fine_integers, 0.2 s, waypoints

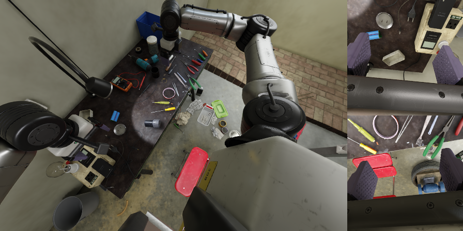R 450 -463 246, 0 0 -100, 0 -100 0, 94. L 447 35 300, 0 0 -100, 0 100 0, 94. Camera 189 -48 680, 19 -31 -93, -86 -51 0
45042,-46305,24572,31404,3,-5,9400,44732,3531,29966,-1,31416,-7,9400

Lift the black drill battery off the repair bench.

45042,-46305,24572,31404,3,-5,9400,44732,3531,29966,-1,31416,-7,5700
